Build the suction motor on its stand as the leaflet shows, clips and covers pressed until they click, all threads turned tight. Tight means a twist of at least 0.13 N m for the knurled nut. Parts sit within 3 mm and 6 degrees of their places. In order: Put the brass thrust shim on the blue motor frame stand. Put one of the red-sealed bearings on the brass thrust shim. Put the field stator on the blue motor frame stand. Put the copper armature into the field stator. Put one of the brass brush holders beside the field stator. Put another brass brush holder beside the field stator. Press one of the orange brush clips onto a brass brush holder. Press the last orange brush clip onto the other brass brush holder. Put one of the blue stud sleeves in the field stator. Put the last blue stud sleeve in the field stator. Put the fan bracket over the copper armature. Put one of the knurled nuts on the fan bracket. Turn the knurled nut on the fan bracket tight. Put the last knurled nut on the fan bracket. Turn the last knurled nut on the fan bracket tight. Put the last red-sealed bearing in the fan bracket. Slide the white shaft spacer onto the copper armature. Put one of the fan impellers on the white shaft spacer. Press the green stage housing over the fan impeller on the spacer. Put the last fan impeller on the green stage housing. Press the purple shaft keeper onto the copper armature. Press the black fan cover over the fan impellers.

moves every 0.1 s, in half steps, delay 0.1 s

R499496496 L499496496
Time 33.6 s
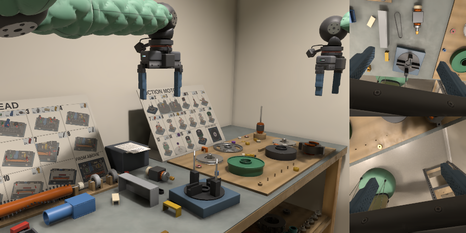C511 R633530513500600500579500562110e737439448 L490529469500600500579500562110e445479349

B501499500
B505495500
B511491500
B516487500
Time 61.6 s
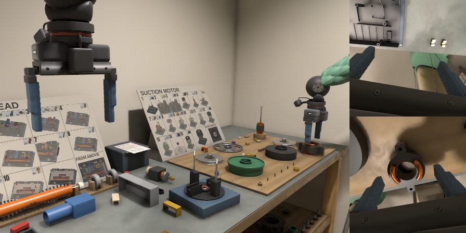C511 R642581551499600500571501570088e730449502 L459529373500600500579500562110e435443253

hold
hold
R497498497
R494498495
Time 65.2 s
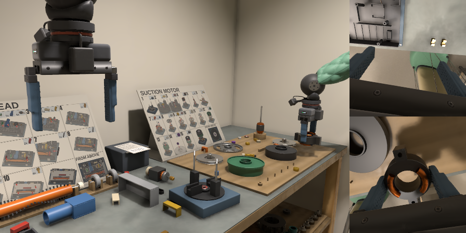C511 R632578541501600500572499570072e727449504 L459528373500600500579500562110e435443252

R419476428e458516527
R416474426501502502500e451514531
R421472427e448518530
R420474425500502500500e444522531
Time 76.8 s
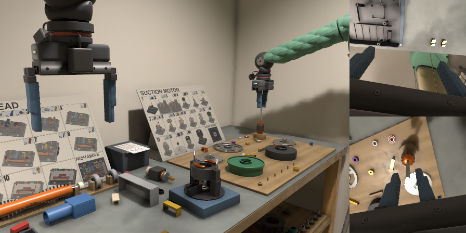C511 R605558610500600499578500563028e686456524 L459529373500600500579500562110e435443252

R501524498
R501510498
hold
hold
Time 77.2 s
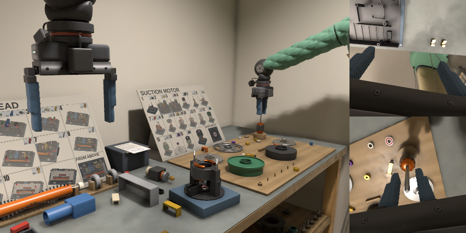C511 R605565611500600499578500563028e684458524 L459529373500600500579500562110e435442252

R501496498502500499472
hold
hold
hold
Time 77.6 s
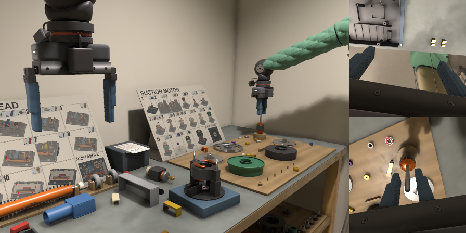C511 R605565610500600500578500563016e684458524 L459529373500600500579500562110e435442252

hold
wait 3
R501480498
R499460498
R498432494
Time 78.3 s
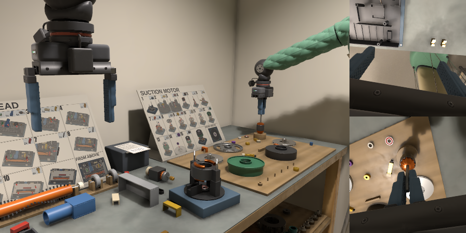C511 R605565610500600500578500563007e685458524 L459529373500600500579500562110e435442252

R493420483
R481420456
R464438427e516478497
R453458411e508482500
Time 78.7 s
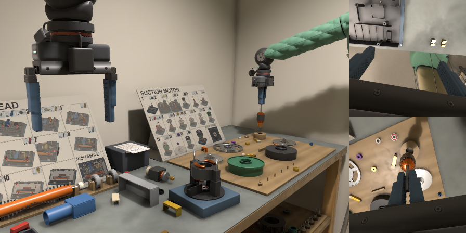C511 R603551606500600500578499562007e691452523 L459528373500600500579500562110e435442252

R449476402e501490502
R448488399e500498500
R450488398498500501500e496502501
R449486396e492502502
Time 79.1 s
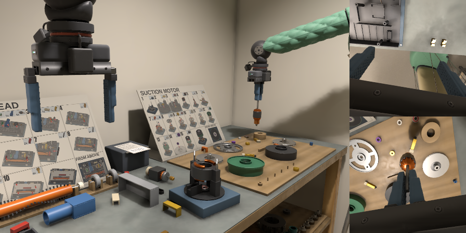C511 R593545587500600501578499562007e695449522 L459529373500600500579500562110e435443252

R450486398e483500507
R447486395
R447486395
R450484398
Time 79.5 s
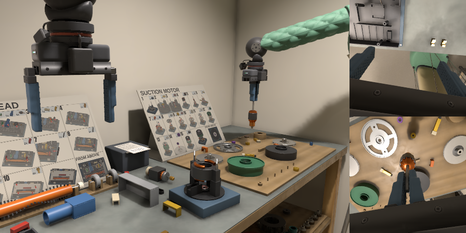C511 R582543565500600500578500563007e695448522 L459529373500600500579500562110e435443252

R450486398e468504511
R450486398e462504513
R450486398e460504514
R449486396
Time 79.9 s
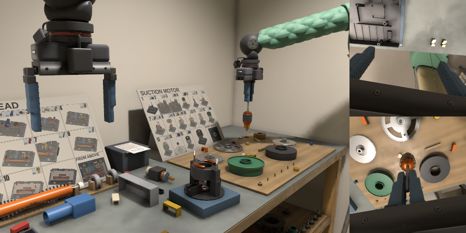C511 R572541545500600500578500563007e691448524 L459529373500600500579500562110e435443252

R450486398
R450486398
R450486398e438512516
R450486398e432512516
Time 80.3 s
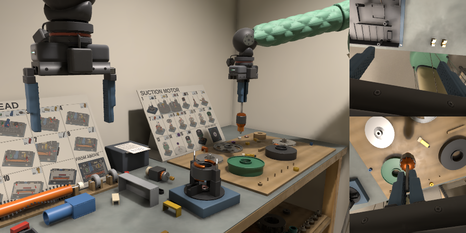C511 R561539523500600500578500563007e683451526 L459529373500600500579500562110e435443252

R452486399e431514514
R451486397e425512514
R452486399
R452486399
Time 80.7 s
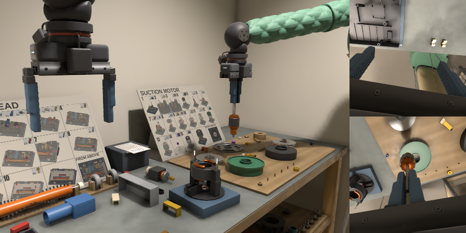C511 R550537502500600500578500562007e670452529 L459529373500600500579500562110e435442252

R452486399
R452486399e410516505
R453486401e402514501
R450486398e398516499
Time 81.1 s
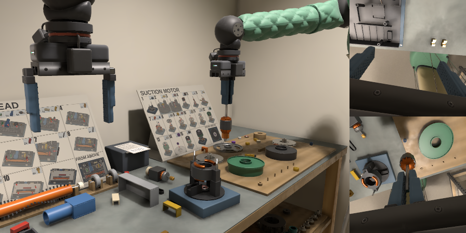C511 R539534481500600500578500562007e653456530 L459529373500600500579500562110e435443252

R452486399e396520493
R453486401e395520489
R456486405e398516486
R460488414
